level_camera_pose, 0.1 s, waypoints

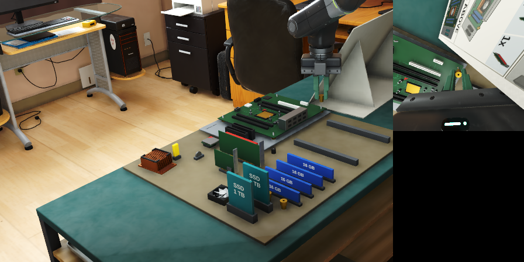R 313 600 1430, 1 100 -1, 96 -1 -29, 14. Base. Camera 670, -4 43 90, 100 10 0
R578650607501600499596499471014 B500500500

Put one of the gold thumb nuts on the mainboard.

R578651607500600500596499471000 B500500501
